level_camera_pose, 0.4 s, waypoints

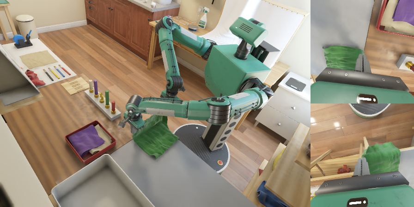R 188 831 863, -7 100 -6, 70 1 -72, 2. L -3 829 666, 2 100 4, -70 -1 71, 2. Base. Camera 1727, 10 67 74, 99 -14 0
R547708466493600494570501428002 L499707416502600504430499571002 B500500500

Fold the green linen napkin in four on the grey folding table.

R556709459483598505569515429000 L509709409492599514431485571000
